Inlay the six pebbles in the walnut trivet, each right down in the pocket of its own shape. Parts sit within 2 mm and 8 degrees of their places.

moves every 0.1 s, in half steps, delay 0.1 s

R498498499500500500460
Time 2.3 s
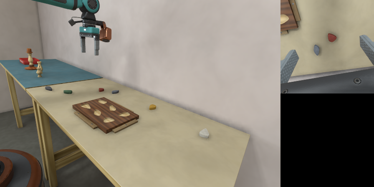C520 R434524454500600500422500562110

R493500497503498499460
R485502494507496494461
R472510489513492490500
R459522484519490484500
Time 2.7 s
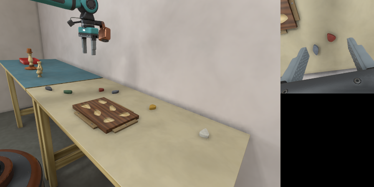C520 R432524454502600502421500561069

R450540480526486483500
R444554478530484480500
R441568476532482480500
R440578478532482480500
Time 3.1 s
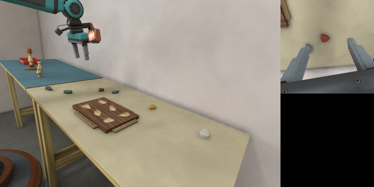C520 R424533450512597519416500554069

R440588478533484483500
R440594478533484483500
R439594475535484484500
R439590475534484486500
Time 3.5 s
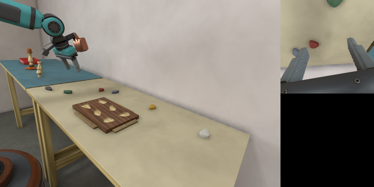C520 R413549447520590540410500544069

R444582478531486487500
R453570483526488489500
R465552486518490492500
R478534491510494496500
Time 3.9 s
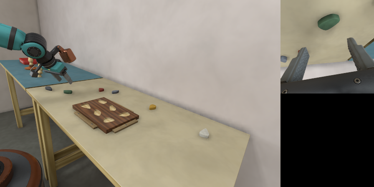C520 R403564443522578558407500536069

R489518496505496498500
hold
hold
hold
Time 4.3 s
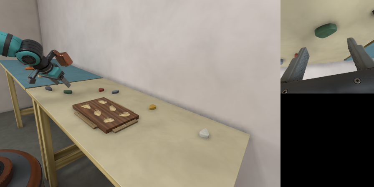C520 R401568442522576561406500534069

hold
hold
hold
R499498497
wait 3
R503512508
R506528517
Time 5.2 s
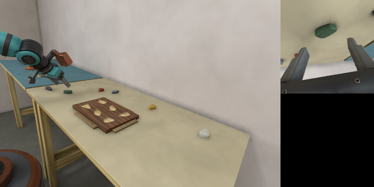C520 R401568442522576561406500534069

R510542528
R512544530
R510536528
R507528520
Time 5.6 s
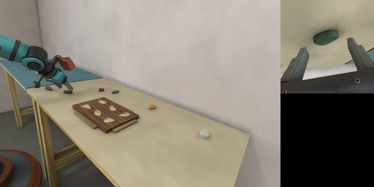C520 R403575447522576561406500534069

R504516512
hold
R499500502
R500498500
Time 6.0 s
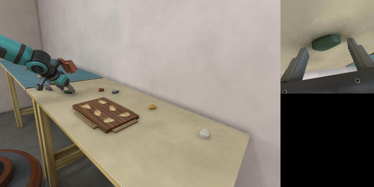C520 R403578450522576561406500534069

R500498500502500501477
hold
hold
hold
R501492498
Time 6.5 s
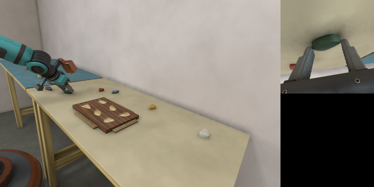C520 R404578450522576562406500534049

R501478496500502500497
R517464490500506500500
R539454479500512500500
R564454465500520500500
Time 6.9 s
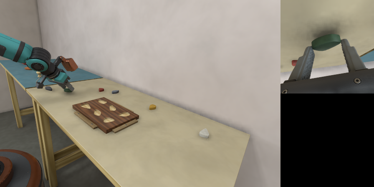C520 R405574449523576561407500536049

R584462456500526500500
R598472449498532499500
R604484445498534499500
R607492444498534499500
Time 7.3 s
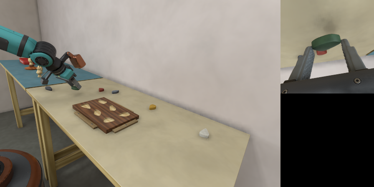C520 R421568441532576556414499551049

R607498444500534500500
R607500444501534498500
R605502443501534498500
R602506444498532499500
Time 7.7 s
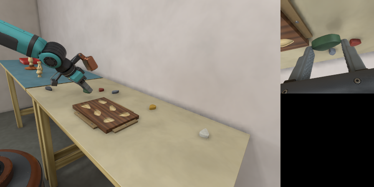C520 R440568431543576548426499568049

R596510448498530499500
R581516455498526499500
R562518464499520497500
R538516476499514497500
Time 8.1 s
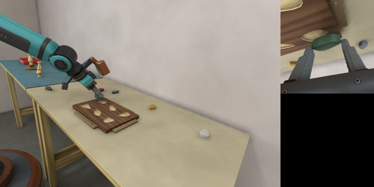C520 R457570422551577540439499580049

R518514488
hold
R500502500
hold
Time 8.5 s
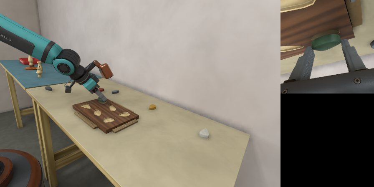C520 R461573420553576537443500582049

hold
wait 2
R498500499
R498504499
R498508499
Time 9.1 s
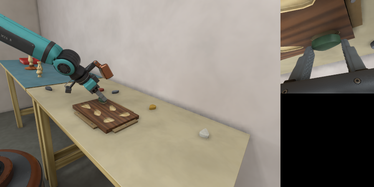C520 R461573420553576537443500582049

R498508499
R498508499
R498508499
hold
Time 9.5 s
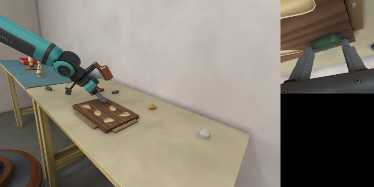C520 R461575420553576537443500582049

hold
hold
R498500499501500498511
hold
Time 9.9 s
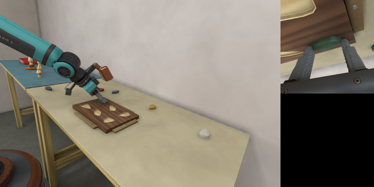C520 R461575420553576537443500582053

hold
hold
R501490498
R501478498499500502500
R513464499499500502493
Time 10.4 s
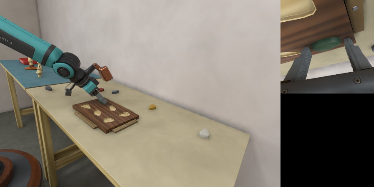C520 R461575420554576537443500582060

R535456499500498500500
R565458498503494499500
R594466497503492497500
R614476496504492495500
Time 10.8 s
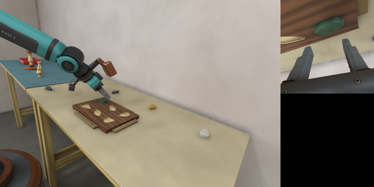C520 R467569420553576538442500581053

R622486497504492495500
R624492496504492495500
R624498496504490495500
R623502495503492493500
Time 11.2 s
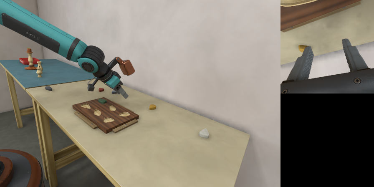C520 R488566419552574543437499578053

R620508496503492493500
R609512496504492495500
R594516497503492497500
R570516498
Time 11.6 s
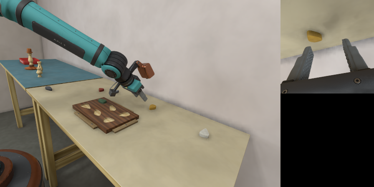C520 R511568418552571547433500574053

R541510499501498496500
R519504501
hold
hold
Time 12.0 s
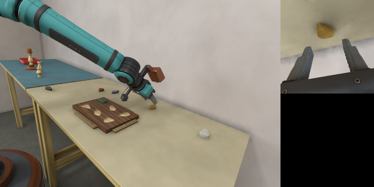C520 R521570418552570549431500573053

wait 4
R496496500
hold
hold
R498496499
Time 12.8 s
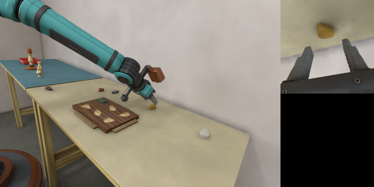C520 R521570418552570549431500573053

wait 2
R502508505
R509518510
R515528517
R519528518
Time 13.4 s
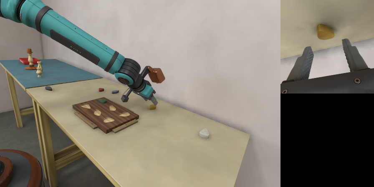C520 R522572419552570549431500573053

R515524517
R512518513
R506508507
R503502503
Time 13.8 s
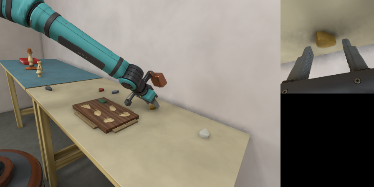C520 R525577422552570549431500573053

hold
hold
R497498501500498500477
hold
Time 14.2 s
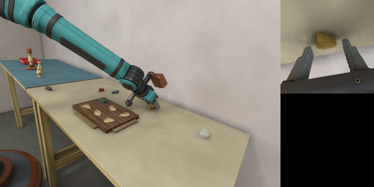C520 R526578423552570549431500573053

hold
R498496499
R496494499
R495482496500502500500
R490468492500504500500
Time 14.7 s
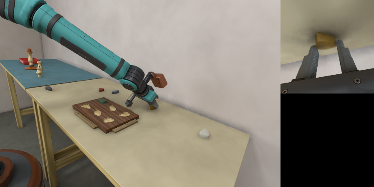C520 R526578423551570549431500572033

R475456477500510500500
R454452458500516500500
R432456438501524498500
R416464423498530499500
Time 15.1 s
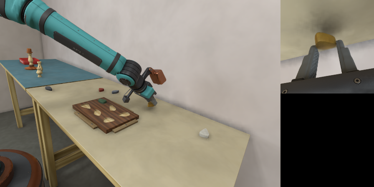C520 R522572419554570547435499576033

R411478417498534499500
R409492414498534499500
R412506418500532500500
R419514422500530500500
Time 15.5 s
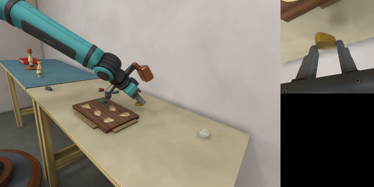C520 R507568405562570535451500587033

R436518440499524502500
R452518457499518502500
R473516476
R487512488
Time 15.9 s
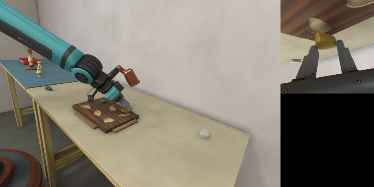C520 R494571393567570525466499594033

hold
hold
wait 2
R497500501
R497504501
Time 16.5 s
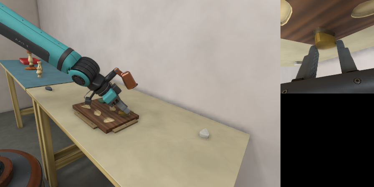C520 R493572392567570524467500594033

R498508499
R498508499
R498508499
R498508499
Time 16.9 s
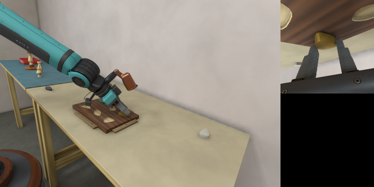C520 R493574392567570524467500594033

hold
hold
hold
R497498501501500498511
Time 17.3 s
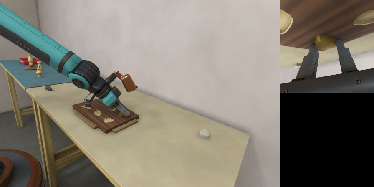C520 R493575392567570524467500594033

hold
hold
hold
R498490499
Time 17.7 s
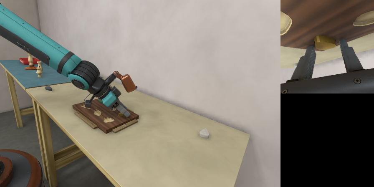C520 R493576392567570524467500594044

R499476497499500502500
R511462494499498502510
R531454487500494500500
R558458478500488500500
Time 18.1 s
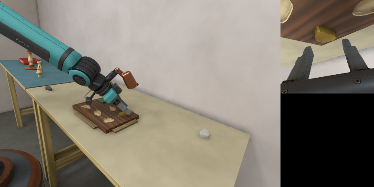C520 R494571391567570524466499594054

R583466471500482500500
R600476465500480500500
R608484461501478498500
R609492460501478498500
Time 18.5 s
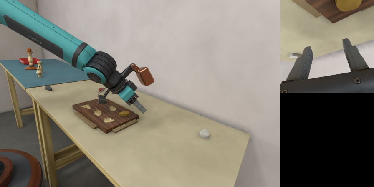C520 R510566386563571531456499590054

R609494460501478498500
R609496460500478500500
R611496460501478498500
R609498460501478498500
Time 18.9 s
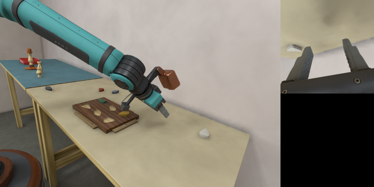C520 R531565378558571540444499583054

R608500461501478498500
R606502461501480498500
R606508461499480497500
R598514464499480497500
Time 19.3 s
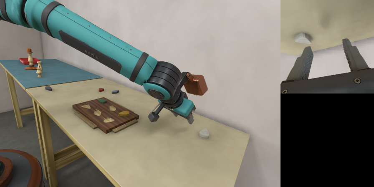C520 R551566371552570548433499574054

R584518467500482500500
R561516477500488500500
R538510487501492498500
R517502494
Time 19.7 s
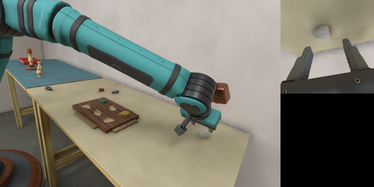C520 R566570365547571553425500567054

hold
R499498497
hold
hold
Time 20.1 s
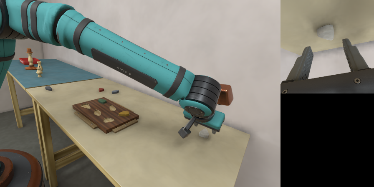C520 R568570365547570554425500566054

hold
R502506505
R508518512
R514528519
R515530521
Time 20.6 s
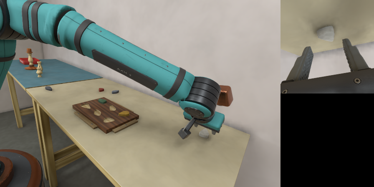C520 R568572366547570554425500566054

R513524520
R510518517
R507508509
R503502503500500500500
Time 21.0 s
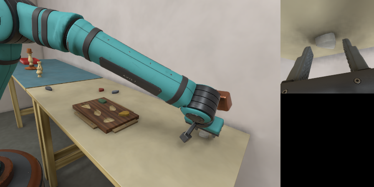C520 R571578369547570554425500566054

hold
hold
R497496501500500500477
hold
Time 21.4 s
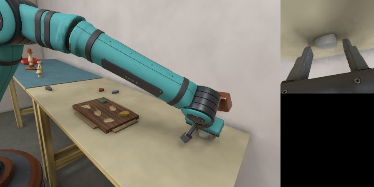C520 R572578370547570554425500566054

hold
hold
R496494499
R494482500500502500500
R488468502500504500500
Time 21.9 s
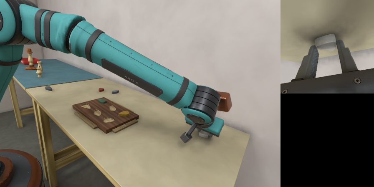C520 R572578370547570554425500566034

R469456507500512500500
R445452514500522500500
R418454523500532500500
R399462526500540500500
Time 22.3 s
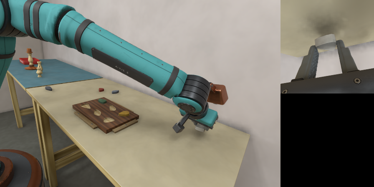C520 R566571372551570549431499573034

R389476529500544500500
R387488528498546499500
R385494529498546499500
R386496527498544499500
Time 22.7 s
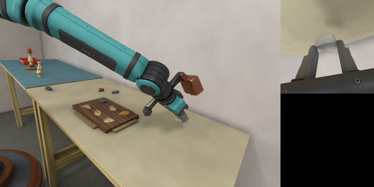C520 R546568377563570533454500589034

R395496527500540500500
R405496522500536500500
R415496520500534500500
R419496519500532500500
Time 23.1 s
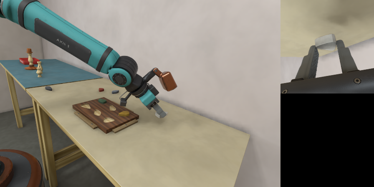C520 R527568382570570515478500598034

R423498519500530500500
R426498518499528502500
R426498518500528500500
R424496517500530500500
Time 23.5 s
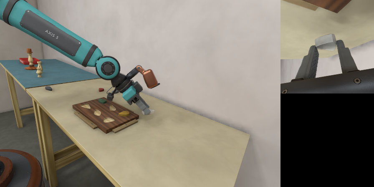C520 R514568385571570502497500600034

R420498517500532500500
R406496520500536500500
R393494524500542500500
R382494526500546500500
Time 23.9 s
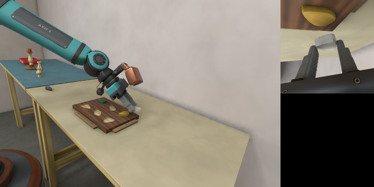C520 R498568389570570487518500598034

R379496527500546500500
R379498529500546500500
R379500529502546501500
R377500528501548503500
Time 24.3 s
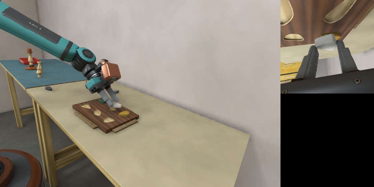C520 R476567394564570468545500589034

R379502529501546503500
R383508529499544502500
R393516526499540502500
R415518520499532502500
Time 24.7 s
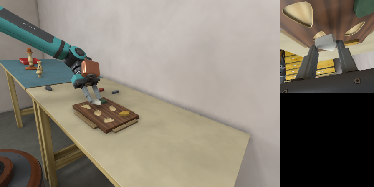C520 R455568400553570451568499573034

R438520514501524503500
R464518509501514503500
R483512504
hold
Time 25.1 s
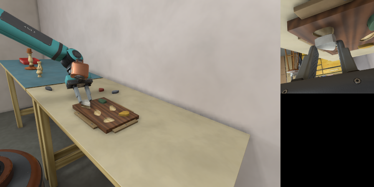C520 R444572402546570444578500563034

hold
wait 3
R500500500
R501500498
hold
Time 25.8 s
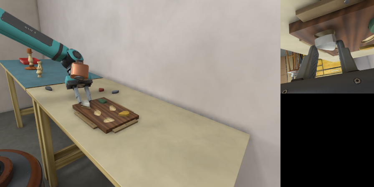C520 R444572403545570445578500563034

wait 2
R498498499
R498502499
R499506497498500499500
R499508497
